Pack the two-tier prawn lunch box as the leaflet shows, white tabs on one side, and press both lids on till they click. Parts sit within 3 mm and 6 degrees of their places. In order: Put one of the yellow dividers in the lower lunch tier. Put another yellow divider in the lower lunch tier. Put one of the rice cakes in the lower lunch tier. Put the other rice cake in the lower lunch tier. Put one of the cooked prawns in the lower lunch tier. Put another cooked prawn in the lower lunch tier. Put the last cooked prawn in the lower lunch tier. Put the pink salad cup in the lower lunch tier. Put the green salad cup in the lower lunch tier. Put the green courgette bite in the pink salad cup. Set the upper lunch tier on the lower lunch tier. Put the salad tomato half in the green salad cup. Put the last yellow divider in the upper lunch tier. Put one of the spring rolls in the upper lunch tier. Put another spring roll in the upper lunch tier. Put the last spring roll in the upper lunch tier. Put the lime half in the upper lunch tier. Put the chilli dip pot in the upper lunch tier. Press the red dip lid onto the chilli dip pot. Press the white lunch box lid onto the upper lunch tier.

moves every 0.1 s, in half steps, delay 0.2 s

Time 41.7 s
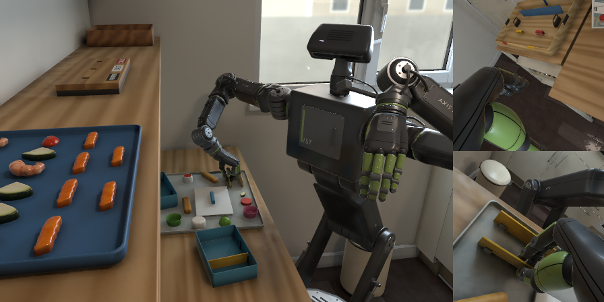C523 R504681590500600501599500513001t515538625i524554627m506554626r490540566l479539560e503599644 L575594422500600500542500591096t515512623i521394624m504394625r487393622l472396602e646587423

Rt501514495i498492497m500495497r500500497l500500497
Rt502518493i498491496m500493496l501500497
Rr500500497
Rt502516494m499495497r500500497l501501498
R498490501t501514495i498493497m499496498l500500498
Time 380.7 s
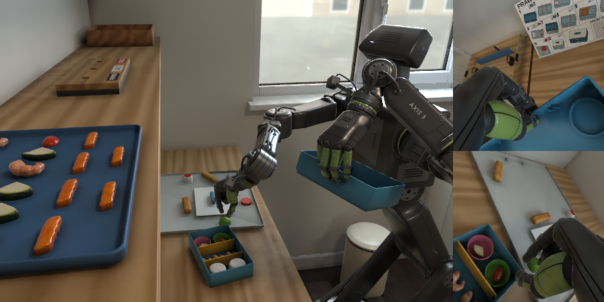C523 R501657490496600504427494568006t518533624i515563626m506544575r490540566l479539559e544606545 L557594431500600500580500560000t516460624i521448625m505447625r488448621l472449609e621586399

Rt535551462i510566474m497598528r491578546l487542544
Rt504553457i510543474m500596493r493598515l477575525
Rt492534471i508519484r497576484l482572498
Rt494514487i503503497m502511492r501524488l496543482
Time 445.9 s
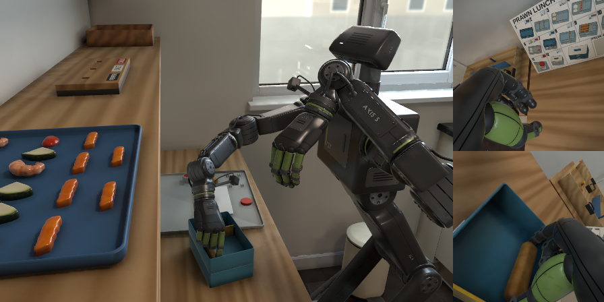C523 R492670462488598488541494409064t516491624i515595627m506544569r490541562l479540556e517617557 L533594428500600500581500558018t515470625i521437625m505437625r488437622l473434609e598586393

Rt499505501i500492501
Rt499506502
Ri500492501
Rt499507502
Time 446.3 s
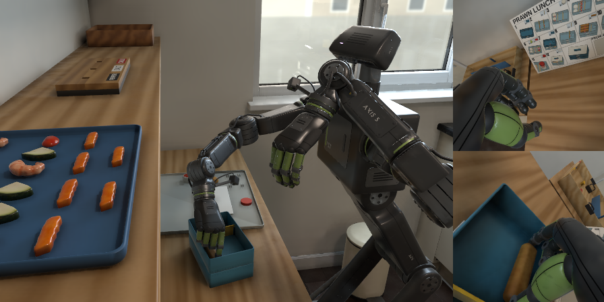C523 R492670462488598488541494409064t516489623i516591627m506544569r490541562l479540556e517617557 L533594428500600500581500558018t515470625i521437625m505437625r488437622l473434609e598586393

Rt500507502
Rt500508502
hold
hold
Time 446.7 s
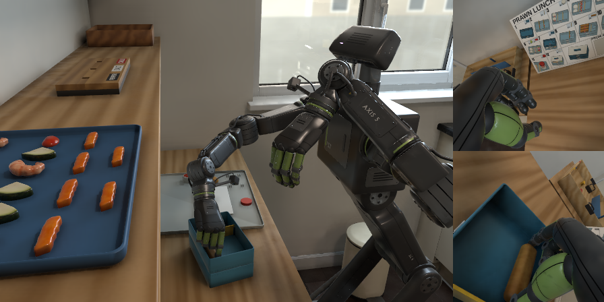C523 R492670462488598488541494409062t515491624i515590627m506544569r490541562l479540556e517617557 L533594428500600500581500558018t515470625i521437625m505437625r488437622l473434609e598586393

hold
Rt500507502i501493501
hold
Rt500507501
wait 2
Ri500494500
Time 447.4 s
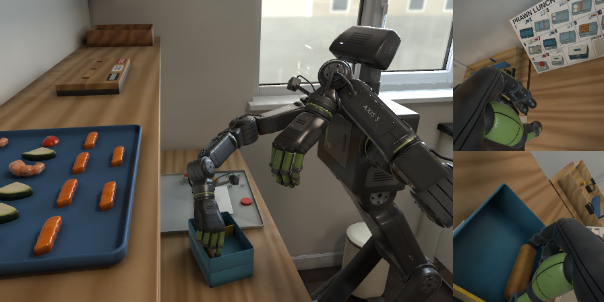C523 R492670462488598488541494409059t515493624i516590628m506544569r490541562l479540556e517617557 L533594428500600500581500558018t515470625i521437625m505437625r488437622l473434609e598586393

Rt500505501i500495500
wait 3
Rt500504501i500495501
hold
Ri500494501
hold
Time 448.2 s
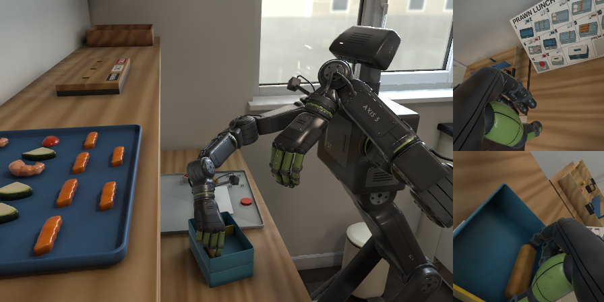C523 R492670462488598488541494409059t515493624i516589628m506544569r490541562l479540556e517617557 L533594428500600500581500558018t515470625i521437625m505437625r488437622l473434609e598586393

Rt500503501i500495500
Ri500496500
Rt501503501
Rt501504501
hold
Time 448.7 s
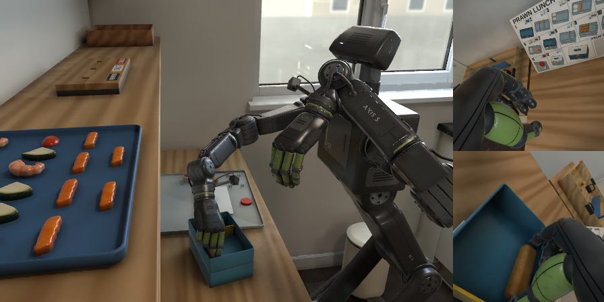C523 R492670462488598488541494409059t515492624i515588627m506544569r490541562l479540556e517617557 L533594428500600500581500558018t515470625i521437625m505437625r488437622l473434609e598586393

hold
Rt500504501
hold
Ri501496500
R503492504
R504474502i501496501
R502456501
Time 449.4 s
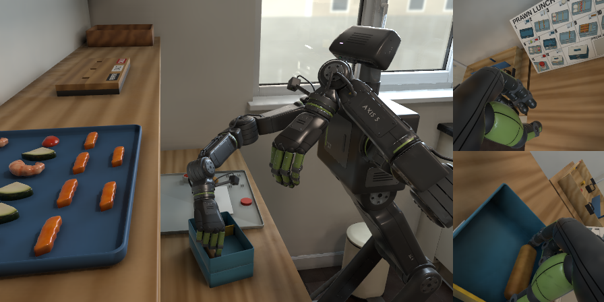C523 R492670462488598488541494409059t516492624i516589627m506544569r490541562l479540556e517617557 L533594428500600500581500558018t515470625i521437625m505437625r488437622l473434609e598586393

R501448503i500495501
R503446504
R503448504i500496500
R503456504t499504501
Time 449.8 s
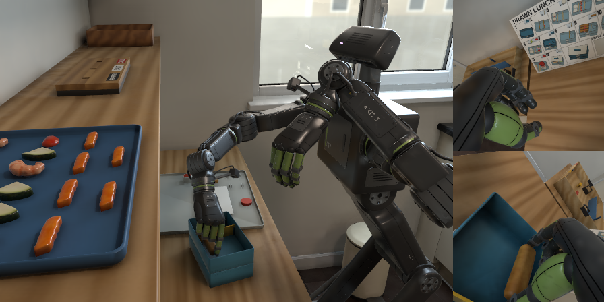C523 R492662462488598488541494409059t516492624i516589628m506544569r490541562l479540556e515612558 L533594428500600500581500558018t515470625i521437625m505437625r488437622l473434609e598586393

R501474503i499497500
hold
R504498502
R504498502
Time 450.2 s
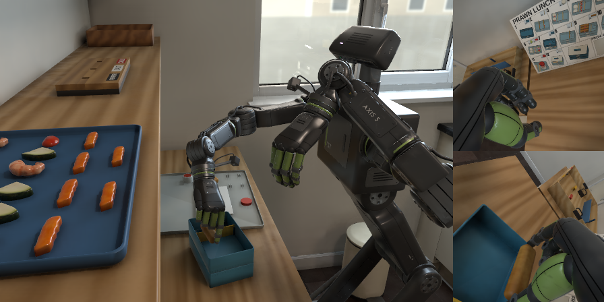C523 R492655462488598488541494409059t515492624i516589628m506544569r490541562l479540556e515609558 L533594428500600500581500558018t515470625i521437625m505437625r488437622l473434609e598586393

Re500492496
Ri501497500
hold
hold
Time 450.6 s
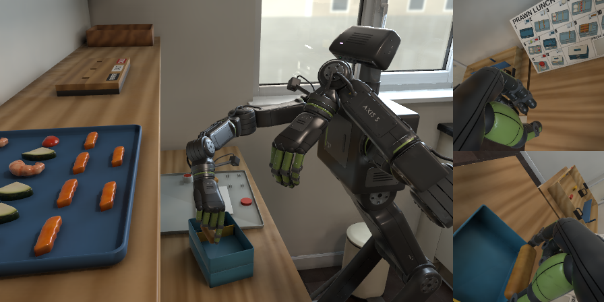C523 R492655462488599488541494409059t515493624i515589627m506544569r490541562l479540556e515608558 L533594428500600500581500558018t515470625i521437625m505437625r488437622l473434609e598586393

Ri500496501
Rt500503501
Ri500495501
hold
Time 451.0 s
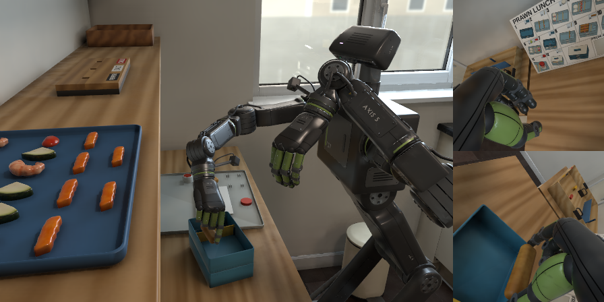C523 R492655462488599488541494409059t515493624i516590628m506544569r490541562l479540556e515608558 L533594428500600500581500558018t515470625i521437625m505437625r488437622l473434609e598586393

hold
R502516501i500496500
R502534501i500497500
R504542502
R503540504t501503500
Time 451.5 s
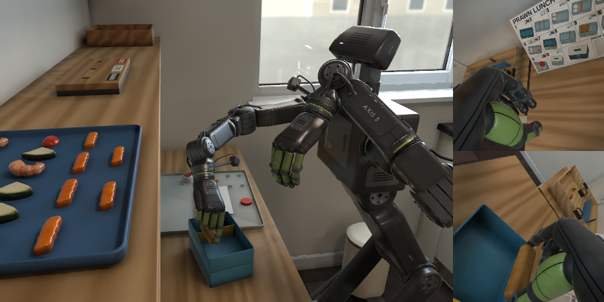C523 R492658462488599488541494409060t515492624i516589628m506544569r490541562l479540556e515611558 L534594428500600500581500558018t515470625i521437625m505437625r488437622l473434609e598586393

R501536503
R502530501
R504522502
R503516504
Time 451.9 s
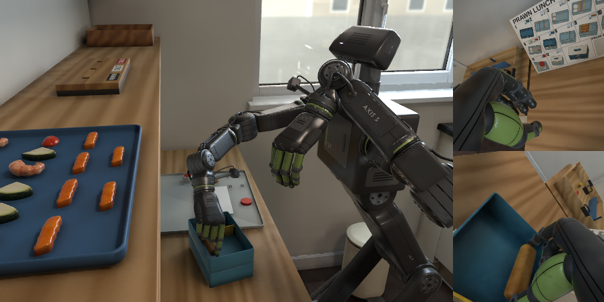C523 R492666462488599488541494409059t516492624i516590627m506544569r490541562l479540556e516616557 L533594428500600500581500558018t515470625i521437625m505437625r488437622l473434609e598586393

Rt500502501
hold
Rt499503501
hold
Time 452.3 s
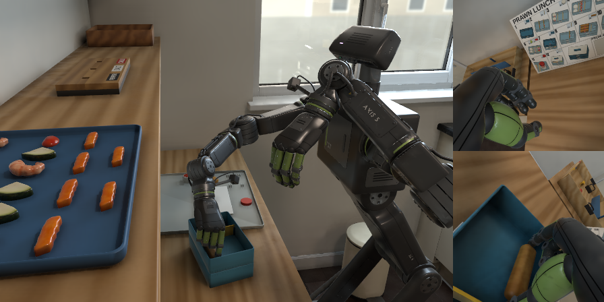C523 R492670462488599488541494409060t516492624i516589627m506544569r490541562l479540556e517617557 L533594428500600500581500558018t515470625i521437625m505437625r488437622l473434609e598586393

Rt499504501i499497500
hold
Rt500504501i500496500
Rt500505501i500499501m500500505r500499504l500499504
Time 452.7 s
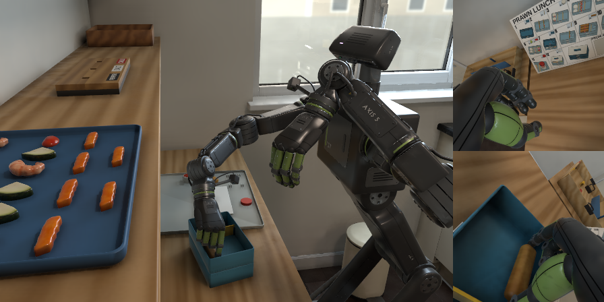C523 R492670462488598488541494409060t515492624i515590627m506544569r490541562l479540556e517617557 L533594428500600500581500558018t515470625i521437625m505437625r488437622l473434609e598586393

R504498502t500506501i500502500m500500504r500500503l500499503
Rt500504501i500503499m500500501r500500501l500500501
Rm500500498r500501498l500500498
Rm500500497
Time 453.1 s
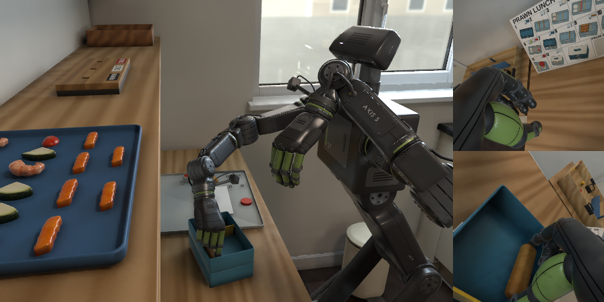C523 R492670462488598488541494409058t515495625i515592627m506544573r490540565l478539559e517617557 L533594428500600500581500558018t515470625i521437625m505437625r488437622l473434609e598586393

hold
hold
R500500504
R500502504t500502500r500500499
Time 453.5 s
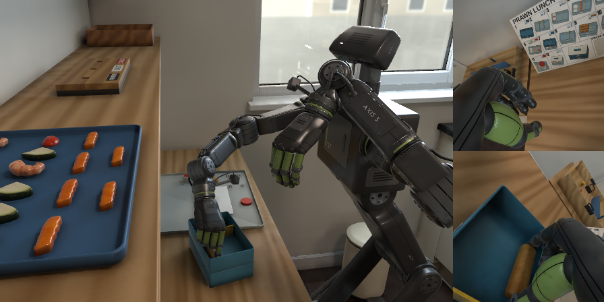C523 R492670462488598488541494409059t515494625i515592627m506544570r490541563l478539557e517617557 L533594428500600500581500558018t515470625i521437625m505437625r488437622l473434609e598586393

Rt500501500i500501500
Rt500499500r500500501
Rt500498500i500501500r500500501
R503500504t500499500
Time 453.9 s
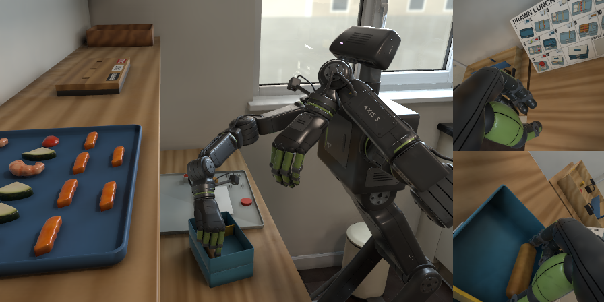C523 R492670462488598487541493409060t515493624i515593627m506544570r490541562l478539557e517617557 L534594428500600500581500558018t515470625i521437625m505437625r488437622l473434609e598586393

hold
hold
Rt500499500i500501500
R501498503
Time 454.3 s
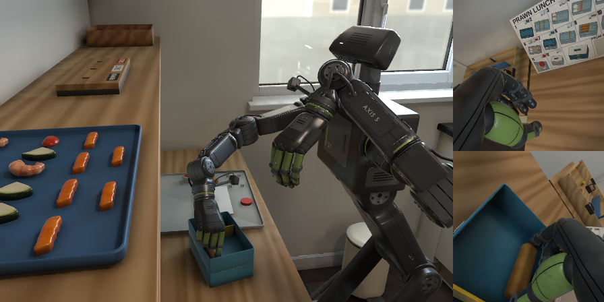C523 R492670462488598488541494409063t515491624i515594627m506544570r491541563l478539557e517617557 L533595428500600500581500558018t515470625i521437625m505437625r488437622l473434609e598586393

hold
Ri500501500
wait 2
Ri500499500
hold
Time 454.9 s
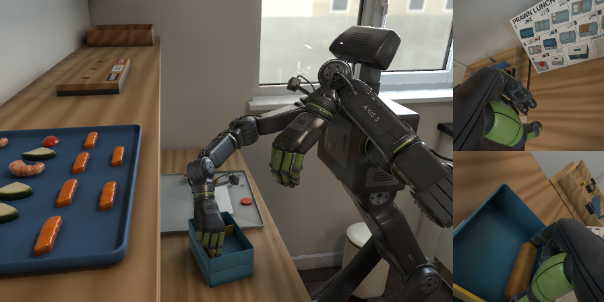C523 R492670462488598488541494409065t515490624i515596627m506544570r491541563l478539557e517618557 L533594428500600500581500558018t515470625i521437625m505437625r488437622l473434609e598586393

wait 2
Rt500501500
hold
Rt501502501
Ri501498500
Ri501497500
Ri500496500
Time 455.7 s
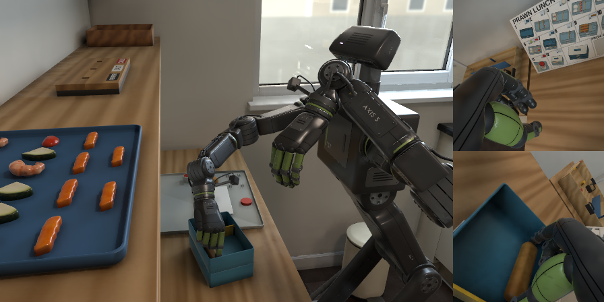C523 R492670462488598488541494409065t515490624i515596626m506544570r491541563l478539557e517618557 L533594428500600500581500558018t515470625i521437625m505437625r488437622l473434609e598586393

Ri500494501
Ri500492501
Ri500490501
Ri500489501
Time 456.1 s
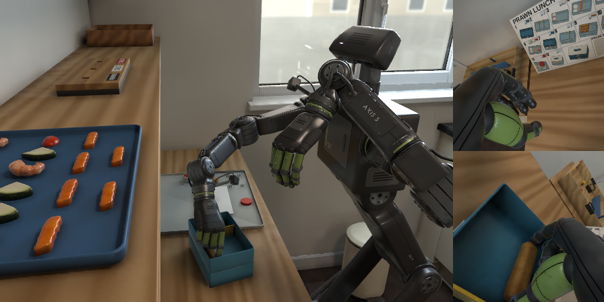C523 R492670462488598488541494409064t515489624i515593627m506544570r491541563l478539557e517617557 L533594428500600500581500558018t515470625i521437625m505437625r488437622l473434609e598586393

Rt500504501i500488501
hold
hold
Rt500505501
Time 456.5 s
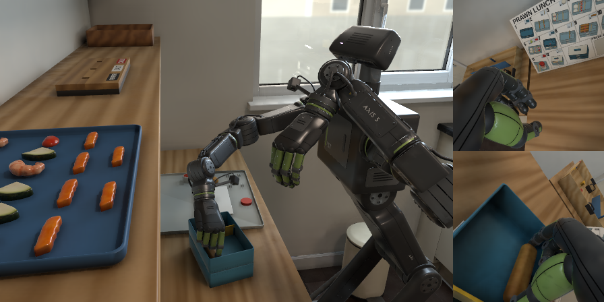C523 R492670462488598488541494409063t515488623i515589627m506544570r491541563l478539557e517618557 L533595427500600500581500558018t515470625i521437625m505437625r488437622l473434609e598586393

Rt500506501i501492501
hold
hold
Rt499506501
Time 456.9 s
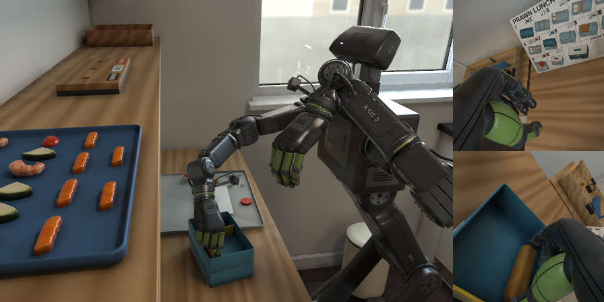C523 R492670462488599488541494409061t516489623i516587628m506544570r491541563l478539557e517618557 L533594428500600500581500558018t515470625i521437625m505437625r488437622l473434609e597586393

Rt499507501
Rt499505501
hold
Rt500504501
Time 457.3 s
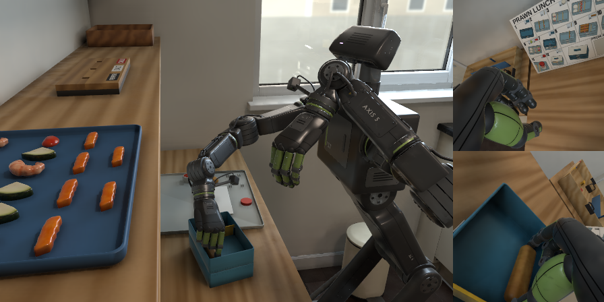C523 R492670462488598488541494409060t515491623i516587628m506544570r491541563l478539557e517618557 L533594428500600500581500558018t515470625i521437625m505437625r488437622l473434609e597586393

Ri500494500
hold
hold
hold
